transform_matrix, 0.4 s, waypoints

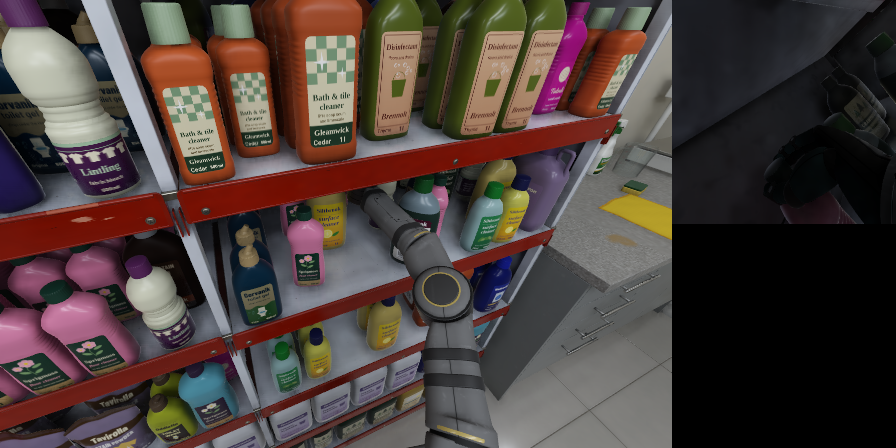R 813 9 1253, 83 56 0, 56 -83 4, 23, tips 12 20 104, 20 55 105, 5 55 105. Base. Head -9 37. Camera 27 145 1573, 79 -13 -60, -16 -99 0
matrix: -0.022 0.559 0.829 0.813 0.033 -0.828 0.560 0.009 0.999 0.039 0.000 1.253; gripper: 0.023; thumb: 0.012 0.020 0.104; index: 0.020 0.055 0.105; middle: 0.005 0.055 0.105
base: 0.000 0.000 0.000
head: -0.158 0.640

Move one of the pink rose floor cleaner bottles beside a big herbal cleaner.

matrix: -0.025 0.562 0.827 0.658 0.031 -0.826 0.563 -0.012 0.999 0.039 0.003 1.258; gripper: 0.008; thumb: 0.016 0.038 0.099; index: 0.018 0.045 0.102; middle: 0.005 0.047 0.102
head: -0.158 0.639
